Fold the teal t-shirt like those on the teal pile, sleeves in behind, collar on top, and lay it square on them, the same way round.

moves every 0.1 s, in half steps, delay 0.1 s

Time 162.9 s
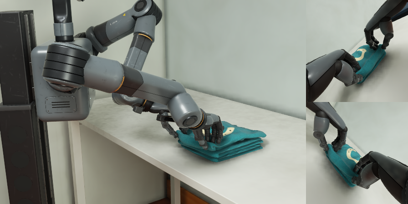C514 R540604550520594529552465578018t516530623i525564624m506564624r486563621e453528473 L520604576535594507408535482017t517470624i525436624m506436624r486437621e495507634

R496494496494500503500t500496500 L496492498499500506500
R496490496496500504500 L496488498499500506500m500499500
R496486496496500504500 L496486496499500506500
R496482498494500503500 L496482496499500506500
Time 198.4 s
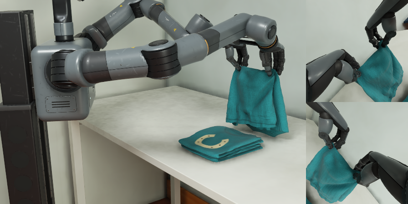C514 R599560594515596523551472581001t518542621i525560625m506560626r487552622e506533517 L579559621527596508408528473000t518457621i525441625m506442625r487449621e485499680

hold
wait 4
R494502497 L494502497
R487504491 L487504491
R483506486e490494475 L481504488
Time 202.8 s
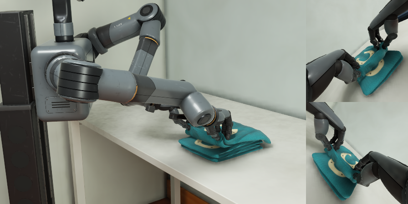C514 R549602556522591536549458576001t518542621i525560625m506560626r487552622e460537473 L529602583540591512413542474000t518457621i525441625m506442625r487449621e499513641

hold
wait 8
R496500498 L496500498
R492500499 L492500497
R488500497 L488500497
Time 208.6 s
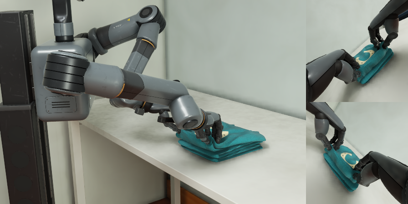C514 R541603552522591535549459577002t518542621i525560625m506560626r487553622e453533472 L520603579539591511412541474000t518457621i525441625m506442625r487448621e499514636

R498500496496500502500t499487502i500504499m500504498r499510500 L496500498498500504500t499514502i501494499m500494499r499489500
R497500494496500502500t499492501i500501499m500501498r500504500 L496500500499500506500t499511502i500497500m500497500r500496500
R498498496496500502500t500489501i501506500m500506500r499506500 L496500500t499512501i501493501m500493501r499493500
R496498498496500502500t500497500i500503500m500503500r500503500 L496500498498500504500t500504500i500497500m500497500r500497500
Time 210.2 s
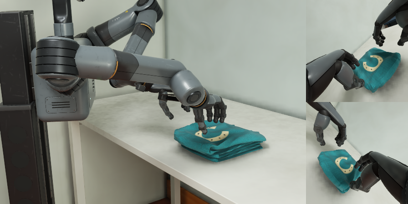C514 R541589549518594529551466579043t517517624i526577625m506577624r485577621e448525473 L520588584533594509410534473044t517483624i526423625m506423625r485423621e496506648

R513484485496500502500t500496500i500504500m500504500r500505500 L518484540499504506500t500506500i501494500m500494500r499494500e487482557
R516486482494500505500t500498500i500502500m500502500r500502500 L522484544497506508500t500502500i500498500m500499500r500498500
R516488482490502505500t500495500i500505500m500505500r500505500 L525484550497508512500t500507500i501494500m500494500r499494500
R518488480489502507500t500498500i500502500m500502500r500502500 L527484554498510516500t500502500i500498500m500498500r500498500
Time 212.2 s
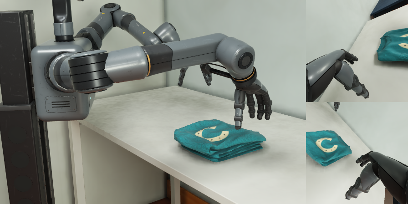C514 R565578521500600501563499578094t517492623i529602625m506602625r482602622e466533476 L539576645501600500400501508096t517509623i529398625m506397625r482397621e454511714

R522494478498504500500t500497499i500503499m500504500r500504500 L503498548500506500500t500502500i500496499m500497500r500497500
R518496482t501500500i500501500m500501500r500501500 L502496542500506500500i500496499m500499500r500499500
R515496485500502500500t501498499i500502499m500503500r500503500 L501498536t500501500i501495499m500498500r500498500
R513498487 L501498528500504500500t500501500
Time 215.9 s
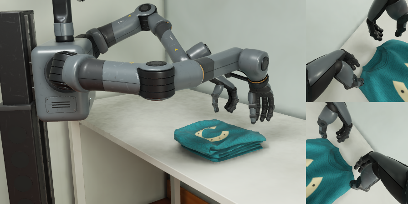C514 R584595577495600492554510584036t517520624i526572624m506572625r485573621e503546509 L563596610490599497404490473034t517478623i526427624m506427624r485427621e494513677

R496522520498500500500m500501500 L509520485498498502500t499504500i500499500m500500501
R498518516498500500500t500496501i500503501 L507516487498498502500m500499500
R499510510 L503508494500498500500
hold
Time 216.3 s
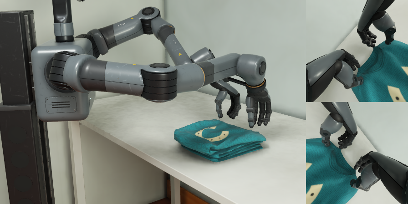C514 R584600582494599490553512584034t517522624i526572625m506572624r485573621e504548512 L565600607488599497405488472032t517476623i526429624m506428625r485427621e497517673

L498500500
L498500500
R498500498
R498504498 L500504500
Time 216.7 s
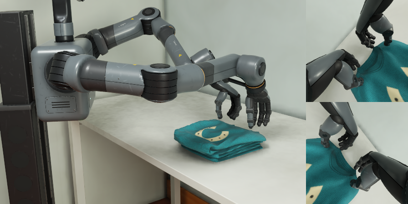C514 R584600582494599490553512584034t517521624i526572625m506573624r485573621e504548512 L565601607489599497405488472034t517478623i526428624m506428624r485427621e497517673

R500508500 L498508500
R498514500 L498514500
R498518498 L496516500e502502498
R498520498 L496518500e502500496
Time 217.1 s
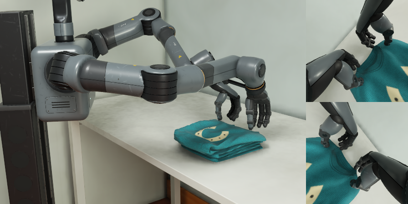C514 R583602582494599490553512584034t517521624i526572625m506573624r485573621e504549512 L564602607489599497405488472034t517478623i526428624m506427624r485427621e498518673

R498518498 L496518498
R496518498 L496520498
R496518498 L498518500
R498516498 L498514500
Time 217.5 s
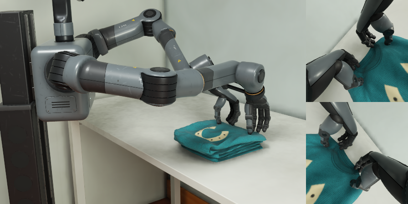C514 R583606582494599490553512584034t517521624i526572625m506573624r485573621e504550511 L563606607489599497405488472034t517478623i526428624m506427624r485427621e498519672

R498512500 L498512500
Lt500501501
R500502500
hold
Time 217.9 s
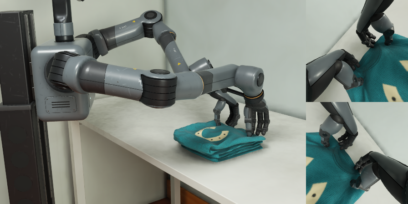C514 R582609582494599490553512584034t517521624i526572625m506572624r485573621e503552511 L563609607489599497405488472034t517478623i526428624m506428624r485427621e499520672

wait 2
Rt499500500
hold
R500500498t500503499i500498499r500495500 L498500500t500497499i500501500r500505500
R498500496t501508499i500495499m500498500r501493500 L496500498500500498500t501490498i500504499m500502499r501506500
R496500496502500500500t501516496i499490498m500496499 L496500498t502480495i499510498m500505499
R498500496504500498500t502525492i499486496m500493498 L496500498502500498500t503471490i499515496m500509498
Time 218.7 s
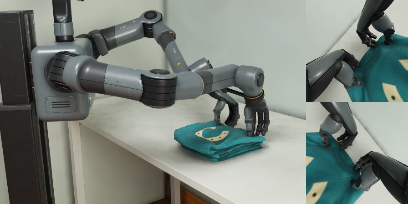C514 R582609581494599490553512584030t517524623i526570624m506572624r485569621e503551511 L563609607489599497405489472030t517475623i526429624m506428624r485431621e499520672

R498500496t504533486i498481493m500489496r500498500 L496500498502500496500t503469486i499518494m500511497r500502500
R498500496502500498500t503523490i499486495m500491497r500498500 L494500499t502479491i499514496m500509498r500503500
R496498496t502514494i499490497m500492498r500496500 L494498499500500498500i499512496m500507498r500505500
R495498494502500500500t502509497i499489497m500496500r500496500 L494498499500500498500t502493498i499512496m500504500r500505500
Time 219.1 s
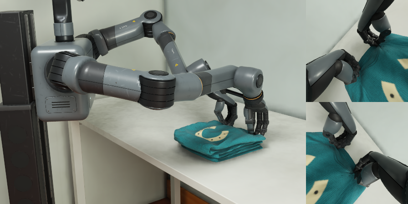C514 R582609581495600492553509584000t518550615i525557621m506561621r486565621e502552509 L562609606491600498405491472000t518448614i525440622m506439621r486435621e499520672

R497498494504500500500t502510496i499488496m500497500r500495500 L496498498502500496500i499513496m500504500r500505500
R498500496504500498500t502508497i499488497m500497501r500495500 L496500498t501497500i499511497m500502501r500504500
R498500496r500496500 L494500499502500498500t501495499i499511497m500503500r500504500
R498500496502500498500t502507497m500497500r500496500 L494500499t501496499r500504500
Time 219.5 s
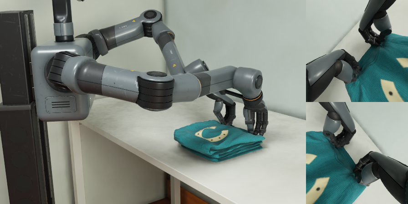C514 R581608580496600494554507584000t517550617i524557623m506558621r486559621e501552507 L561609606493600498404493472000t518449616i525442623m506443622r486440621e499519672

R498498496t500487506i500502501m500503502r500499500 L494498499500500498500t502492497i499512496m500504499
R495498494502500500500t500489505r500498500e495492490 L496498498500500496500i499511496r500502500
R495500494504500500500t501501501i500496499m500500501 L496500498t504483491i499517493m500506498r500502500
R498500496504500498500t503521491i499486495m500493498r500498500 L494500499502500498500t504481489i498519492m500507497
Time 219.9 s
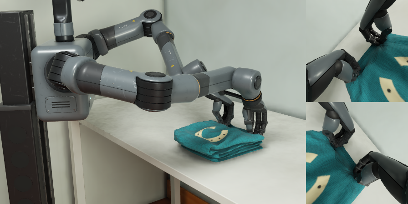C514 R581608579497600495554506584000t517542621i524558624m506559624r487556621e500552505 L560608606495600499404495471000t517449617i524443624m506444623r487444621e498519672

R498500496t505531482i498481491m500490495 L496498498502500498500t504481489m500508497r500502500
Rt505527484i499482491m500491496r500498500 L498500498t505481489i498519491
Lt505480488i498520490r500502500
Rt505523486 Lm500508496
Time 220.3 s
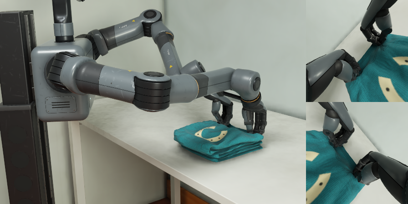C514 R580608578498600497554503584000t516550619i524555623m506555622r487554621e499552504 L559608605497600499404497471000t517448617i524444624m506445623r487446621e498519672

Ri498481491r500499500
R500500500m500492497r500499500
hold
Rt506523486r500499500
hold
Rt506524486
hold
Rm500492496
Ri498480491
hold
Rr500499500
Rt506524485
Rm500491496
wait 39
L498498500
R498496498 L498496498
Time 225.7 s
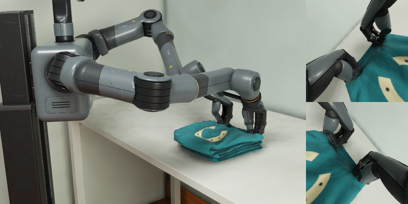C514 R580608578498600497554504584000t516550619i524555624m506554623r487551621e499552504 L559608605497600499404497471000t516447617i524444624m506445623r487448621e498519672

R496492496 L496492496
R493488495502500500500 L493488495500500498500t505480488
R491484495i498480490 L493484495
R491484495 L491484495
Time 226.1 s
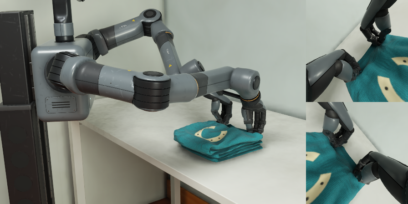C514 R579607578498600498554503584000t516550619i524555624m506554623r487551621e499551503 L559607605497600499404497471000t516447617i524444624m506445623r487448621e498518672

R491484495502500498500 L491484495m500509496e497484492
R493488495 L493488495502500498500e497486494
R496490496 L495490494
hold
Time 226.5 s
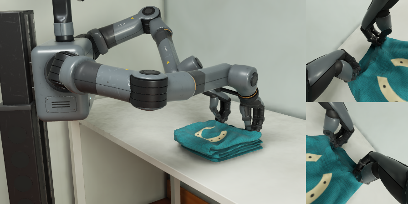C514 R578604576499600499554502584000t516550619i524555624m506554623r487551621e497550500 L557604604498600500404498471000t516447618i524444624m506445623r487448621e497515672

R500498500
hold
L498500500
hold
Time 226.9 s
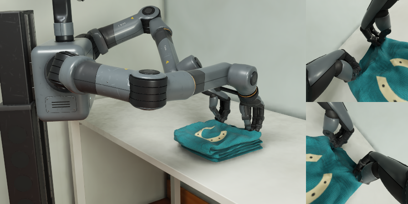C514 R578603576499600499554502584000t516550619i524555624m506554623r487551621e497549500 L557603603499600500404499471000t516447618i524444624m506445623r487448621e497515671

hold
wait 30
R496492496 L496492496
R489486493502500498500 L491486493500500498500
R483478490504500498500 L485478489502500496500
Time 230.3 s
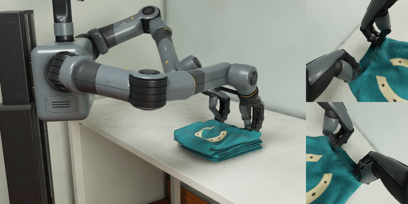C514 R577603576499600499554502584000t516550619i524555624m506554623r487551621e497549500 L556603603499600500404499471000t516447618i524444624m506445623r487448621e497515671

R481474488504500498500 L483472486502500496500
R479470486504500498500 L480468484502500496500
R476468484504498498500 L478468482500500496500
R476466482504498498500 L476466482502500496500
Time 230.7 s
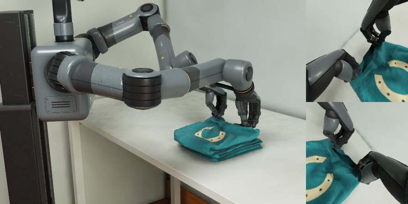C514 R574597574501600501554498584000t516550619i524555624m506554623r487551621e493547495 L553597600502600501404502471000t516447618i524444624m506445623r487448621e496512671

R474468482504500500500 L474464480501500494500t505480488
R474468482504500500500 L474466480e491476489
R479474486504500498500 L481474486502500498500t500509506i500502501m500502502r500505500
R489486493 L491488493t500510506r500501500
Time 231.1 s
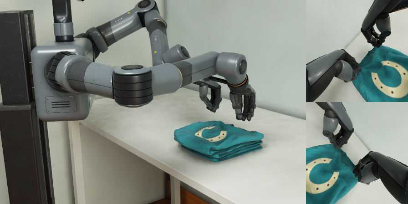C514 R568590570503600504553495584000t516550619i524555624m506554623r487551621e487544489 L548590596505600501404505471000t516447618i524444624m506445623r487448621e495508669

L498498498i500505500m500504501
Rt505521488i499482492m500493496 Lt501499500i499508497m500504498
R500500500t504517490i499485493m500494497 L500500502t501493497i499510496m500504497
R499496494t503508495i499491496m500498499r500503500 L499496506500502500500t501499499i500506497m500501498r500497500
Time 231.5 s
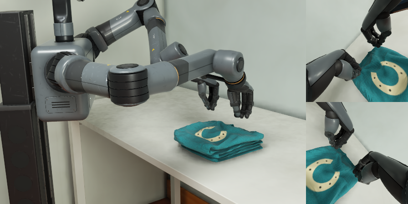C514 R567589569504600505553494584000t516550619i524555624m506554623r487551621e486543487 L547588595506600502404506471000t517452622i524444626m506447625r487449621e494507668

R501494488t501492501i500501500m500504501r499507500 L495494513t500507501i500502499m500498500r500496500
R503494486500502500500t500481503i501508502m500508502r499508500 L496492518500504500500t500517502i501494500m500491500r499492499
R505492485t499483503m500507502r499506500 L496492520t499513502i500498500m500496500r500496500
R504490482t499485502i501509501m500508501r499507500 L496490522500504500500t500513501i501493500m500492500r499492500
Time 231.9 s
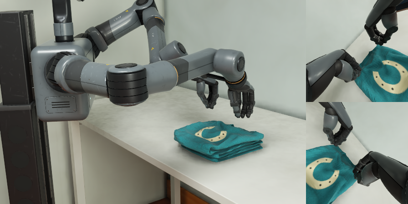C514 R567588567504600505554494584000t516543620i524557624m506558624r487557621e485543487 L546587598506600502404506473000t517457622i524443625m506444625r487445621e493506671

R504490478498502500500t500493501i500504500m500504500 L496490524500506500500t500505500i500498500m500497500r500496500
R504490476t501493501i501505500m500506500r499507500 L495488529500506502500t500508500i501493500m500492500r499492500
R504490476t501496501i500503500 L495488531500506502500t500503500i500497500m500497500r500497500
R505490473500502502500t501495501i501505500m500506500r499506500 L495488533498506502500t500507501i501493500m500493500r499492500
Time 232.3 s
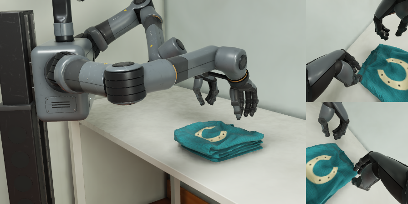C514 R568586562504600504555494584021t516528623i525566626m506565625r486564621e484542486 L545585603505600502403506477016t516469623i525437625m506437625r486437621e490505678

R505490471t500497500i500503499m500503499r500503500 L493488535500506502500t501503501i500497500m500497500r500497500e473492537
R505488471498502500500t500495500i501505499m500505499r499506500 L493488537500508500500t500508501i501493500m500493500r499492500e471492537
R505488469498502500500t500498500i500502499m500501499r500502500 L493488537500508500500t500502500i500498500m500498500r500498500
R503488468498502502500t500494500i501506500m500506500r499506500 L496488539500508502500t500507500i501494500m500494500r499494500
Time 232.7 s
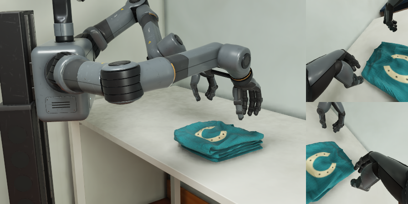C514 R570584556503600504556495583031t516523623i526570625m506571624r485570621e482541484 L544583610504600501402504482029t517476624i526431625m506431625r485431621e485504686

R505492465t500496500i500503500m500503500r500503500 L496490541500508502500t500501500i500499500m500499500r500499500
R505492465500504500500t500493500i501507500m500507500r499507500 L494492541500508502500t500506500i501494500m500494500r499494500
R503492466t500497500i500503500m500503500r500503500 L494492541500508502500t500502500i500499500m500498500r500498500
R503492466498502500500t500494500i501507500m500507500r499507500 L494492543500508500500t500507500i501494500m500493500r499494500
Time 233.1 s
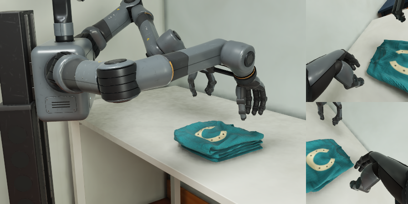C514 R571582549502600503557496582042t516517623i526576625m506576624r485576621e480540483 L543580619503600500401503488038t517480624i526426625m506426625r485426621e478505695

R505492465498502502500t500497500i500502500m500503500r500503500 L494492543500508500500t500502500i500499500m500499500r500499500
R505494465498504502500t501493500i501507500m500507500r499507500 L494494545500508502500t500506500i501494500m500494500r499494500e461502532
R503494464t501497500i500502500m500502500r500502500 L496494543500508502500t500502500i500498500m500499500r500498500
R500494462500502500500t500493500i501507500m500507500r499507500 L496492543500508502500t500507500i501493500m500493500r499493500
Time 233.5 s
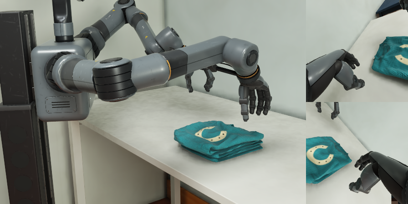C514 R571580541501600502559497581053t516512623i527582625m506582624r484582621e478539482 L542579628503600500400503494047t516485624i526422625m506421625r485421621e470506703

R501494464500504500500t500497500i500502500m500502500r500502500 L496492543500508502500t500502500i500498500m500498500r500498500
R501494466t500493500i501507500m500507500r499507500 L496494543500508500500t500507500i501493500m500493500r499494500
R501494466498502502500t500498500i500502500m500502500r500502500 L496496543500508500500t500503500i500497500m500497500r500497500
R501494466498502502500t500493500i501507500m500507500r499507500 L498496540500508502500t500508500i501492500m500492500r499492500
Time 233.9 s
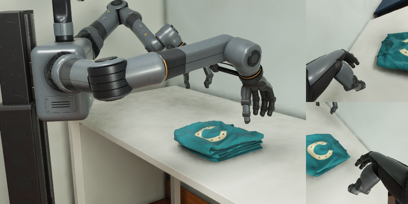C514 R572579533501600502561497579065t517506623i527587625m506588624r484588621e475538480 L541577637502600500400502500058t516490624i527416625m506416625r484416621e461509709

R501494468498504500500t500497500i500502500m500502500r500502500e494490497 L498496538502508502500t500504500i500496500m500496500r500496500
R501496468t500493500i501507500m500507500r499507500e487488495 L498496538502506502500t500509500i501492500m500492500r499492500
R499496470500502500500t500497500i500502500m500502500r500502500 L497496536500506502500t501505500i500495500m500495500r500495500
R499498470500502500500t500493500i501507500m500507500r499507500 L497496534500506500500t501509500i501491500m500491500r499491500
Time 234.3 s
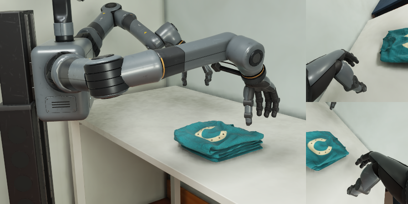C514 R572578526501600501562499578076t517500623i528593625m506593624r483593621e474536479 L540577645501600500400501506073t516498624i528409625m506409625r483409621e454511714

R499498472498502500500t500497500i500503500m500503500r500503500 L499498532500506500500t500505499i500495499m500495499r500495500
R498498474498502502500t500493499i500504500m500508500r499507500 L499500530500506502500t500508499i501493499m500492500r499492500
R498498478t500497500i500502500m500503500r500503500 L499500528500506502500t500505499m500495500
R500500480500502500500t500493499i501507499m500508500r499507500 L498498526500504500500t500506498i501494498m500493500r499493500
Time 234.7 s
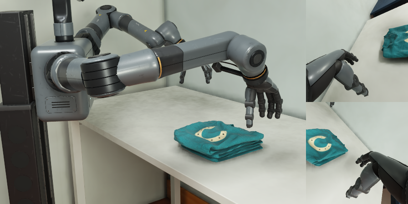C514 R571577520500600500563500577089t516494623i528599625m506600624r483600621e472535479 L540576652500600500401500511091t517507624i528400625m506400625r483400621e448513716

R500498480m500505500 L500498522500502500500
R498498484500502500500 L500498518500502500500
R499500488 L499500514500504500500
L499500508
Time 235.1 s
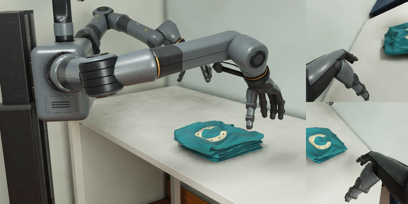C514 R571577516500600500564500576096t516488622i529606624m506607625r482606621e471535478 L540576657500600500401500513096t517513622i529398625m506393625r482393621e445515718

hold
hold
hold
hold
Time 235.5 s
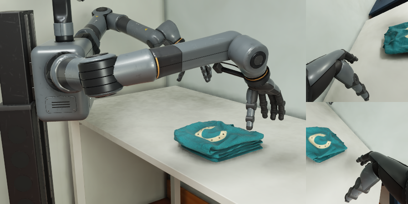C514 R571577515500600500565500576096t516488622i529606624m506607625r482607621e471535478 L540576658500600500401500515096t516513622i529398625m506393625r482393621e444515718

hold
hold
hold
hold
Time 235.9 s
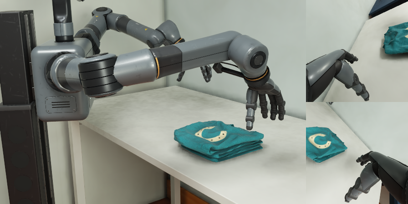C514 R571577515500600500565500576096t516488622i529606624m506607625r482607621e471535478 L540576658500600500401500515096t516513622i529398625m506393625r482393621e444515718

hold
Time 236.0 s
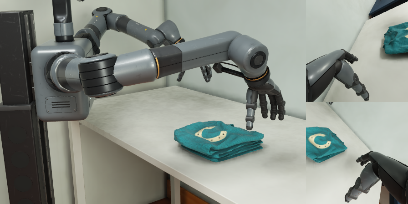C514 R571577515500600500565500576096t516488622i529606624m506607625r482607621e471535478 L540576658500600500401500515096t516513622i529398625m506393625r482393621e444515718

hold
hold
hold
hold
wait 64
done
